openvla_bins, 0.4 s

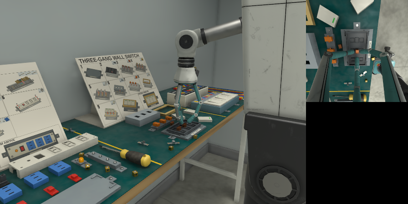R 118 68 920, 0 96 27, 40 25 -88, 22, tips 0 -17 199, 15 9 199, -15 9 200. Base. Camera 359, 1 -96 -27

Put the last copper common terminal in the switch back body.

112 105 147 151 73 139 42 128 125 128 130 129 128 126 129 128 128 128 128
